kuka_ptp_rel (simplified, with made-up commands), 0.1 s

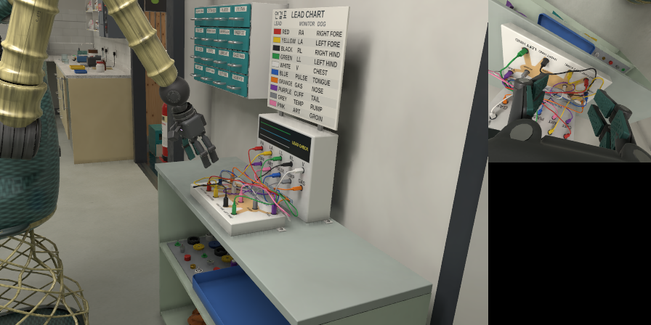R joints 169 8 -8 137 17 -8 -35, 583 -283 944, 42 8 -90, -15 99 2, 81. Torso joints 495. Base. Camera 55 -1498 1328, 47 84 -29, 88 -48 4

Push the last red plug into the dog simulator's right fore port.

PTP_REL {A1 0.10, A2 -2.01, A3 -1.72, A4 -0.38, A5 8.25, A6 -1.78, A7 -8.46}
GRIP(99.5)
